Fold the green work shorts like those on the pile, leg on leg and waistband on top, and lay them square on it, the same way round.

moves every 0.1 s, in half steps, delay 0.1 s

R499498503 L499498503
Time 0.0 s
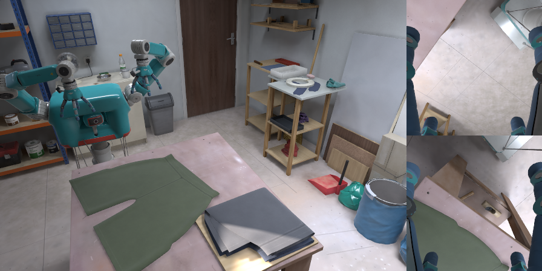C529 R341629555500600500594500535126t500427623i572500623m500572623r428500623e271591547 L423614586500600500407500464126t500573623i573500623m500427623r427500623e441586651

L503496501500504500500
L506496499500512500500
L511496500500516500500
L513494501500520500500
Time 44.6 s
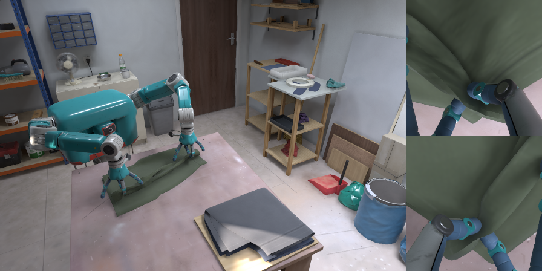C529 R409682469501600497550497413016t500489621i587500616m500518620r414500616e337624484 L477683535502600498450503587016t500511621i586500616m500482620r414500616e461614605

R505498491494500496500t500483501i507500494m500513502r492500494 L505496491497500497500t500517501m500487502r493500495
R505498491494500496500t500495500m500505500 L503498492497500497500t500504500m500495501r495500496
R504498489494500496500 L503498492495500498500
R506498489496500495500t500501500 L505498491495500498500
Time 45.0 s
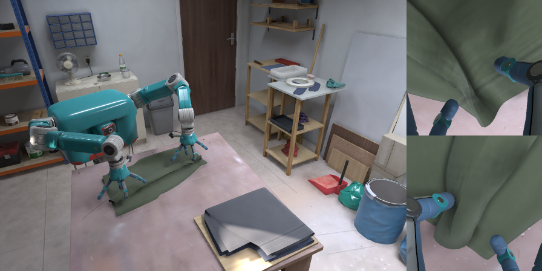C529 R410682467503600494550493414056t500465623i595500609m500534623r405500609e337624484 L478683533503600495450506586057t500536623i595500609m500466623r405500610e461614604

R507498490496500495500 L505496491
R505498491495500498500 L505496491497500497500
R505498491495500498500 L503498492495500498500
R505498491494500496500 L503498492495500498500
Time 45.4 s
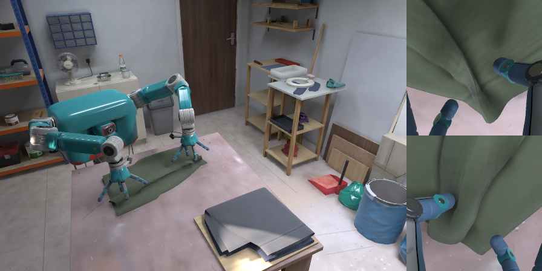C529 R411682465506599490550489414056t500465623i596500609m500535623r404500609e337625484 L479683531505600492450509586056t500534623i595500609m500465624r404500609e461615604

R505498491494500496500 L505498491497500497500
R504498489496500495500 L505498491497500497500
R505498491497500497500 L506498493495500498500
R502498495497500499500
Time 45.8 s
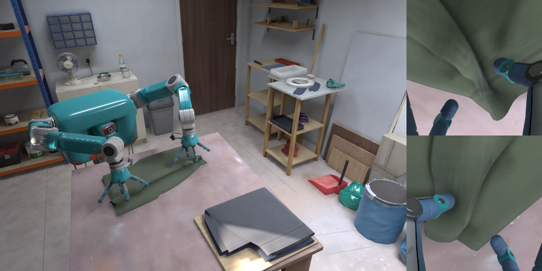C529 R413683463508599486549484414056t500465623i596500609m500535623r404500609e338625484 L480683528506599489450512586056t500534623i595500609m500465624r404500609e461615603

L500496500
hold
hold
R497484503497500499500 L501498497497500499500
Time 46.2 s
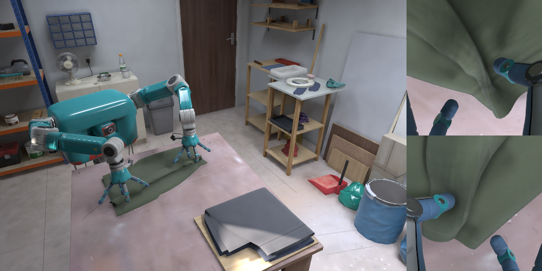C529 R413683462509599485549483415056t500465623i596500609m500535623r404500609e338625484 L481683528507599488450514586055t500534623i595500609m500465624r404500609e461615603

R496472506497500497500 L505496491497500497500
R493464510494500496500 L508496488493500494500
R492464512494498496500 L507496486491500495500
R492464517494498496500e481468502 L509496485491498495500
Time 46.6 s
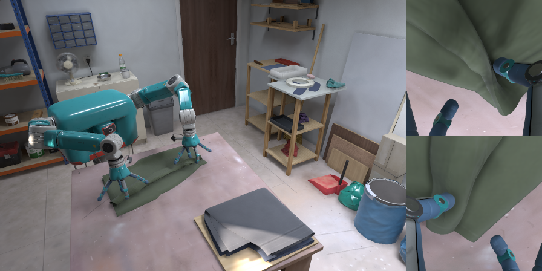C529 R412678463510598482549479415056t500465623i596500609m500535623r404500609e335621484 L482683525509598484451518585055t500534623i595500609m500465624r404500609e461616603

R489468520494500496500 L510494482490498493500
R486474522492500497500 L509496481490500493500
R484482523492500497500 L510496482490500493500
R485486529494500496500 L511494482490500493500
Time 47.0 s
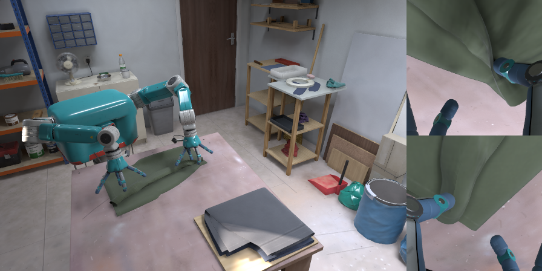C529 R410672467513596477549474417056t500465623i596500609m500535623r404500609e331615484 L484683521513597478451526583055t500534623i595500609m500465624r404500609e460617602

R482490532494500496500 L510494482490500493500
R480490533494500496500 L508494483491500495500
R479492531494500496500 L509494485491500495500
R481494531496500495500 L508494488492500497500
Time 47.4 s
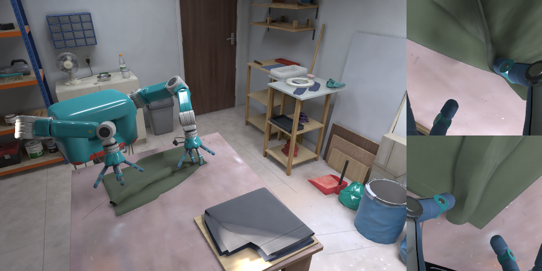C529 R407670472516595473548469418056t500465623i596500609m500535623r404500609e327612483 L487682518517595472452532582056t500534623i595500609m500465624r404500609e460617601

R484496527497500497500 L507494490494500496500
R490498518
hold
R498498501 L498498501
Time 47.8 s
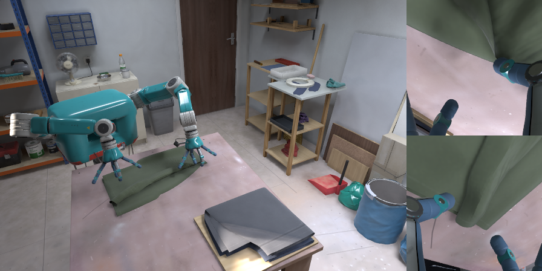C529 R404670477518594470547466419056t500465623i596500609m500535623r404500609e324610483 L488682515519593468453537580056t500534623i595500609m500465624r404500609e460618601

hold
R499498503
R505506511497500499500 L498496501498500501500
R511516519497500497500 L496498500497500499500
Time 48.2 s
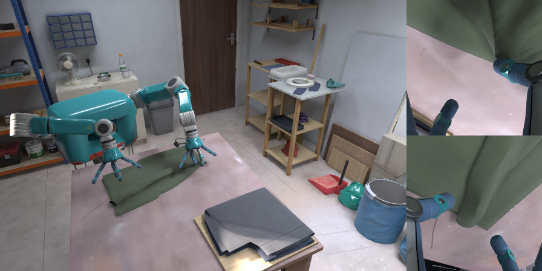C529 R404670477517594471548466419056t500465623i596500609m500535623r404500609e324610483 L488682515519593468453537580056t500534623i595500609m500465624r404500609e460618601

R514522522494500496500 L493498499497500499500
R514524520494500496500e520502511 L492498497497500499500e496492500
R515526519494500496500 L492498497497500499500
R517522519494500496500 L492498497497500499500
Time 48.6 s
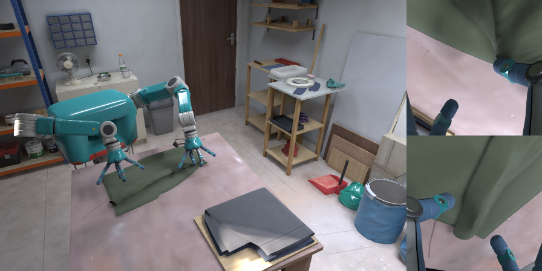C529 R407675481519592467547462420056t500465623i596500609m500535623r404500609e328610485 L487682514519592467453539580056t500534623i595500609m500465624r404500609e460617601

R518522516494500496500 L489498496497500497500
R517518512493500494500 L489498494497500497500
R514514511493500494500 L488498492
R512508508494500496500 L487496491496500500500
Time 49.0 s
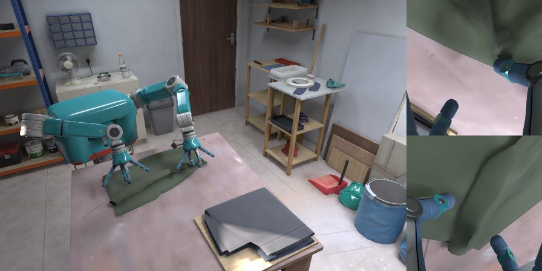C529 R412681484523590462545456422056t500465623i596500609m500535623r404500609e333612487 L485682513521591464454541579055t500534623i595500609m500465624r404500609e459616600

R512504497495500498500 L486496489495500498500
R513498485495500498500 L484496485
R519498474 L481498478497502497500
R523498463497500499500 L482496475
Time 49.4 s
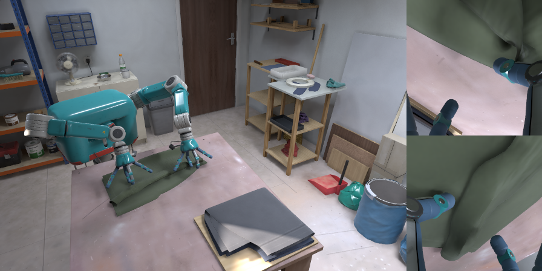C529 R414682483524588459544452424056t500465623i596500609m500535623r404500609e335613487 L483682510522590462454543578055t500534623i595500609m500465624r404500609e458616599

R524498456 L484498474497500497500
R521496453497500497500e509510500 L485496472
R518496457 L486496473497500497500
R517496459497500497500 L487496477495500498500
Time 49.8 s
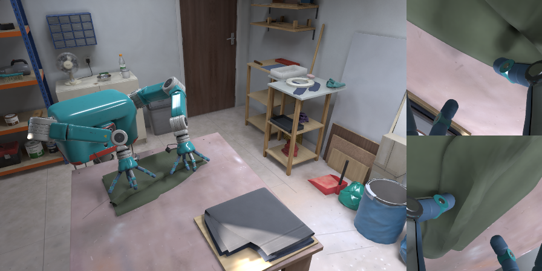C529 R420682473525587457544450425056t500465623i596500609m500535623r404500609e337617487 L479682503523589460456546577055t500534623i595500609m500465624r404500609e455617594

R516498462 L490498478
R514496463497500497500 L492496477497500499500
R513494466497500497500 L490496478497500497500
R513494466497500497500 L491494480
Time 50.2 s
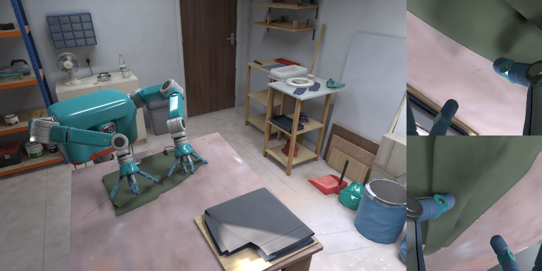C529 R423682465526586456543449426056t500465623i596500609m500535623r404500609e339620487 L477682499524588458456548576055t500534623i595500609m500465624r404500609e453618591

R512496468 L492494482497500499500
R512496468497500499500 L494496483497500499500
R510494469497500497500 L494494483497500497500
R509494472497500497500 L494494483
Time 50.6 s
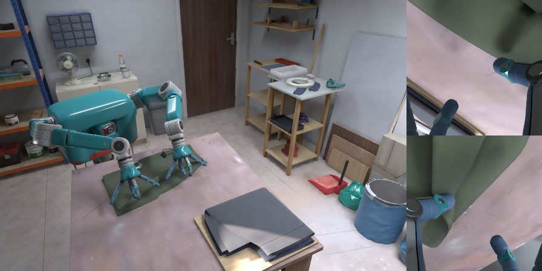C529 R426681458527585454543447427056t500465623i596500609m500535623r404500609e340623487 L476682495525586456457550575055t500534623i595500609m500465624r404500609e451620588

R508494474497500499500 L495494485497500499500
R509494476497500499500 L497496488497500499500
R509494476497500499500 L500494489497500499500
R506494480497500499500 L498494490497500499500
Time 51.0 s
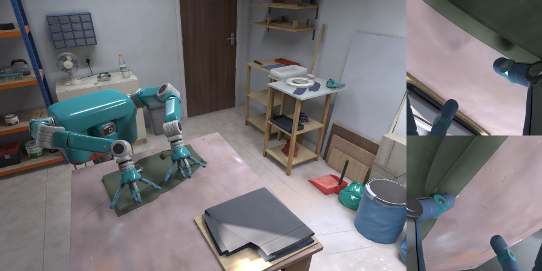C529 R428681451528583452542445428056t500465623i596500609m500535623r404500609e343626488 L475681491526585455457552574055t500534623i595500609m500465624r404500609e449621585

R504496489 L498496495
hold
hold
hold
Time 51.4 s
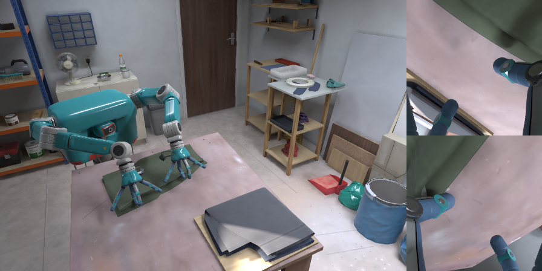C529 R429680449528583452542444428056t500465623i596500609m500535623r404500609e344627488 L475681489526585454457553573055t500534623i595500609m500465624r404500609e449622584

hold
R496474506t500491500m500509500 L498474505t500508500m500492500
R496452511t500489500m500511500e494470507 L495454509t500512500m500489500
R493444514 L493444514t500510500
R494452516501496502500 L492450517503500501500
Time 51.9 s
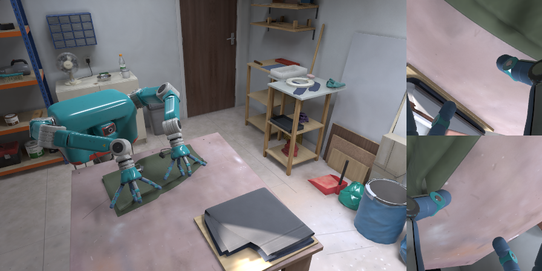C529 R429674450528583452542444428072t500457623i596500609m500542623r404500609e343622489 L475675490526585454457553573071t500543623i595500609m500458624r404500609e449618586

R494464516502490505500 L493456519506498504500
R493472519502482510500 L492464521509498505500
R492476521503480512500 L492464526510498507500
R493476523503478512500 L491462528512498508500
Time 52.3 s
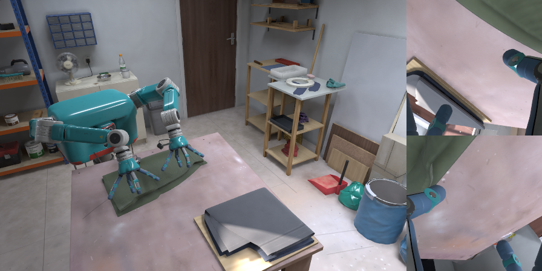C529 R428668453528585455549447431077t500455623i596500609m500545623r404500609e341619489 L474668494525587457455549575077t500546623i595500609m500455624r404500609e449614588

R494478525504476514500 L492464532512498508500
R494478527506476513500 L491464535512498508500
R494478531506476513500 L492464541512498508500e496472515
R495478533504474514500 L491466544512496508500e497474519
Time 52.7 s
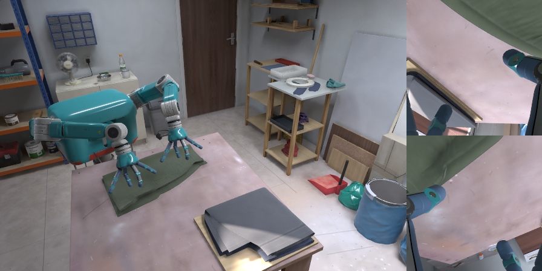C529 R427664458527589463565455439077t500455623i596500609m500545623r404500609e341618489 L472661501520592465452540578077t500546623i595500609m500455624r404500609e449610590

R496480535504474514500 L490468546513496509500e503478521
R499484536505476515500 L492470550513498509500
R499484538505476515500 L493472553514498507500
R498486538505474515500 L493476558515498509500
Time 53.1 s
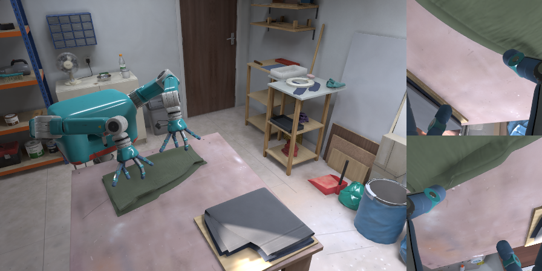C529 R426661466524593471580464451077t500455623i596500609m500545623r404500609e342616491 L470654510515596475448530580077t500546623i595500609m500455624r404500609e449605595

R500486539506474513500 L491476559515498509500
R501488541506476513500 L492480561512496508500
R501490541504478514500 L492482561512496508500
R500492539503478512500 L494484560512498508500
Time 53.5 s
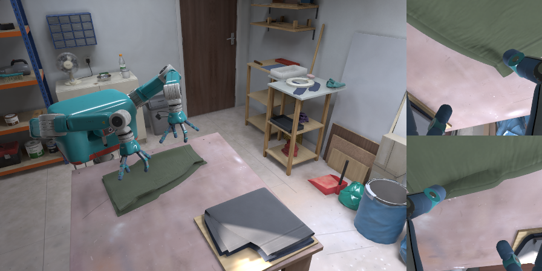C529 R426659474519596479591475466077t500455623i596500609m500545623r404500609e345616494 L469650523510598485445518581077t500546623i595500609m500455624r404500609e451601602

R502494539503478512500 L494488560512498508500
R502494539503480512500 L494490560511498506500
R502494539505482511500 L493492558510498507500
R501494537504482509500 L494492555510498507500e506488537
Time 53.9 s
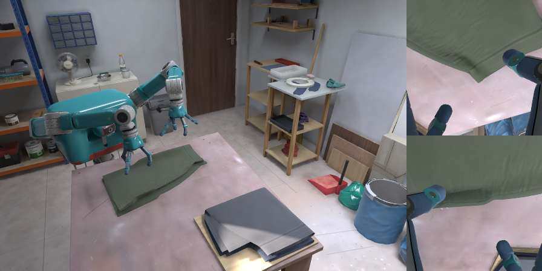C529 R427658482513598484597484481077t500455623i596500609m500545623r404500609e348616498 L468648536505600493443508582077t500546623i595500609m500455624r404500609e454598611

R501496532502484510500 L494494551509498505500
R502496528501486508500 L494496545506498504500
R499496518502492504500 L498498529503498503500
L499496512503500501500
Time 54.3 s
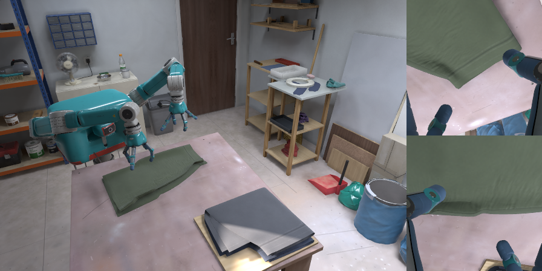C529 R427657489508599487599491492077t500455623i596500609m500545623r404500609e352616501 L466647547501600499441501581077t500546623i595500609m500455624r404500609e456596619

R498498501
hold
hold
B500500504
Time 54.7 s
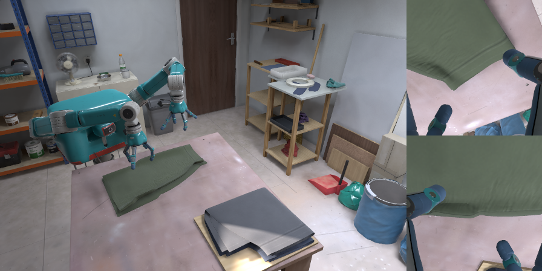C529 R427657490508599488599492493077t500455623i596500609m500545623r404500609e352616501 L466647548500600500441500581077t500546623i595500609m500455624r404500609e456596619

B499500511
B497500521
L498496505 B496501530
B496502538
